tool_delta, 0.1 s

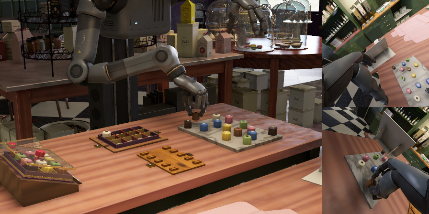R 113 450 1551, 1 100 -1, 91 -2 -42, 9, tips 17 29 123, 25 64 125, 6 44 66, -13 41 59. L 273 178 1581, 0 100 0, -72 0 70, 96, tips 17 13 122, 29 -106 123, 6 -107 125, -18 -107 121. Camera 506, 0 27 96, 100 1 0

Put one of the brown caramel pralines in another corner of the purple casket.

R485482481500500500491t501505499i500495499m500501498r500500500 L500500500500500500500
